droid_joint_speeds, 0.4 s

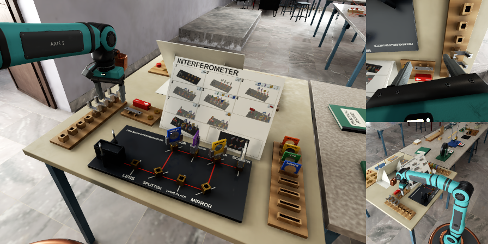R joints -18 -2 104 0 78 -9, 606 172 145, 1 0 -100, -45 89 -1, 80. Base. Camera 200 -468 580, 64 47 -61, 61 -79 3

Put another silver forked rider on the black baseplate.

[-0.33, 0.11, -0.04, 0.00, -0.04, 0.69, 0.27, 0.000, 0.000, 0.000]
